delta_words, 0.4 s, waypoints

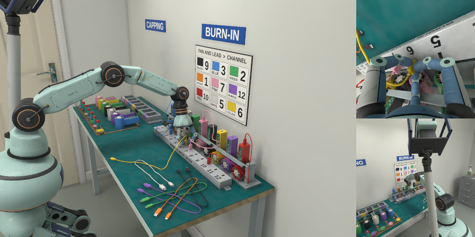R 32 642 1281, 11 94 -31, 50 22 84, 9, tips 0 -16 132, 4 3 124, -14 7 132. Base. Camera 683, 0 37 93, 100 1 0

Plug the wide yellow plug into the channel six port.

R left 1 down 6 away 1 tipaway 0 open 10t500495500i503502500m496502500 B500500500
